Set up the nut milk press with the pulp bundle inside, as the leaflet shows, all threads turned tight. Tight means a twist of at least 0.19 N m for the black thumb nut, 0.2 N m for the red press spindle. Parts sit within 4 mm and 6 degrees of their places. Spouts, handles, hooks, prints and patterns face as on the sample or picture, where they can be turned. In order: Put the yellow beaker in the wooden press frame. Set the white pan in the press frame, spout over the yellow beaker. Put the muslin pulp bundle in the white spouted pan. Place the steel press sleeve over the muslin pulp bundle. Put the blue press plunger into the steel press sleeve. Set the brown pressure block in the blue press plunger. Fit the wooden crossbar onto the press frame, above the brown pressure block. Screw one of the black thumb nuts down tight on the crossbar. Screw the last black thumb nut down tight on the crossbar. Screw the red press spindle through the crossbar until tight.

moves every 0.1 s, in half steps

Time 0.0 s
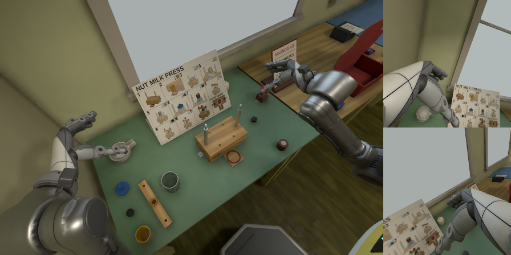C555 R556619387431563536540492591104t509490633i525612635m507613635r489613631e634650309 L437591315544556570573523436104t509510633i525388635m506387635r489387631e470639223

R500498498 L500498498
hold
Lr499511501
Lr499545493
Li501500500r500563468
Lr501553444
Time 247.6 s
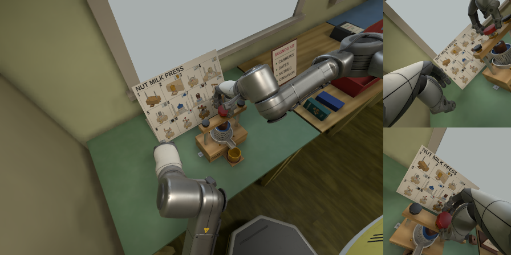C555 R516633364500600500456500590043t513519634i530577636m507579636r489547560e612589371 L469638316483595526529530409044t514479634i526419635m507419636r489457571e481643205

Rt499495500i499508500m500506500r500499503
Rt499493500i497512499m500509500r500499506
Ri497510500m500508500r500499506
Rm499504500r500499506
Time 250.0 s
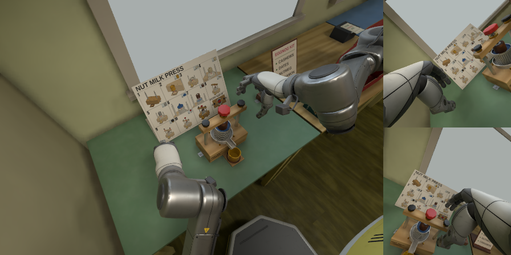C555 R534612351479597515458478588080t511503634i526599636m507599636r489543571e624586374 L469638316483595526529530409044t514479634i526419635m507419636r489457571e481642205

hold
hold
hold
hold
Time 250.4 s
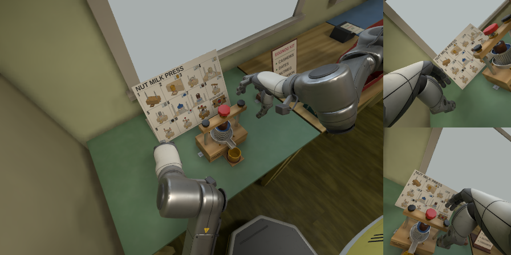C555 R534612351479597515458478588080t511503634i526599636m507599636r489543571e624586374 L469638316483595526529530409044t514479634i526419635m507419636r489457571e481642205

done
